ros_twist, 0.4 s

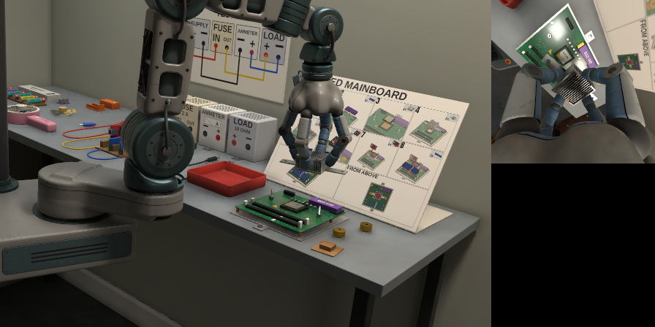R 498 -163 143, 9 -1 -100, 52 -85 6, 50, tips 0 -34 157, 35 0 157, 0 35 158, -34 0 157. Base. Camera -235 -1089 469, 50 81 -29, 86 -50 9

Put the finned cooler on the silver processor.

twist: {linear: {x: -0.018, y: 0.065, z: -0.131}, angular: {x: 0.03, y: 0.17, z: -0.41}}
gripper: {position: 0.035}
thumb: {thumb_x: 0.000, thumb_y: 0.000, thumb_z: 0.000}
index: {index_x: 0.000, index_y: 0.000, index_z: 0.000}
middle: {middle_x: 0.000, middle_y: 0.000, middle_z: 0.000}
ring: {ring_x: 0.000, ring_y: 0.000, ring_z: 0.000}
cmd_vel: {linear: {x: 0.000, y: 0.000}, angular: {z: 0.000}}
